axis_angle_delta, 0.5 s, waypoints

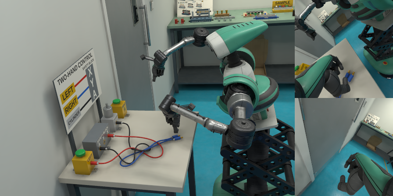R 586 -209 99, 25 5 -97, 18 -98 0, 14, tips 17 27 107, 17 68 108, 7 43 74, -10 40 66, -21 39 60. L 359 292 57, -1 0 -100, -4 100 0, 14, tips 17 -27 107, 17 -67 108, 6 -44 74, -10 -41 66, -22 -40 59. Base. Camera 84 1609 892, 26 -86 -43, -96 -24 -12

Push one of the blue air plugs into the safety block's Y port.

right position: 0.0 0.0 -0.1; rotation: -0.33 0.90 -0.28 0.1; gripper: 1.4; thumb: 0.0 0.0 0.0; index: 0.0 0.0 0.0; middle: 0.0 0.0 0.0; ring: 0.0 0.0 0.0; little: 0.0 0.0 -0.1
left position: -1.1 -0.4 -3.9; rotation: -0.05 -0.47 -0.88 7.1; gripper: 1.4; thumb: 0.0 0.0 0.0; index: 0.0 0.0 0.0; middle: 0.0 0.0 -0.1; ring: 0.0 0.0 0.0; little: 0.0 0.0 -0.1
base: 0.0 0.0 0.0
